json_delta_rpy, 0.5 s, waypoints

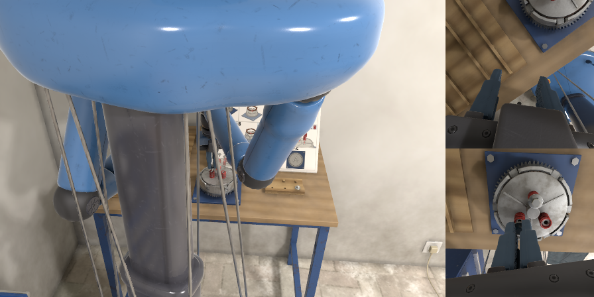R 405 127 120, 0 0 -100, 53 -85 -1, 9. L 286 215 144, 34 0 -94, -45 -88 -17, 50. Base. Camera -590 -348 920, 76 33 -56, 41 -91 1

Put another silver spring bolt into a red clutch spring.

{"right": {"position": {"x": -0.3, "y": -0.1, "z": -9.0}, "rotation": {"roll": 0.0, "pitch": 0.0, "yaw": -0.1}, "grip": 0.00}, "left": {"position": {"x": 0.1, "y": -0.1, "z": 0.0}}, "base": {"forward": 0.1, "left": 0.1, "turn_left": 0.0}}
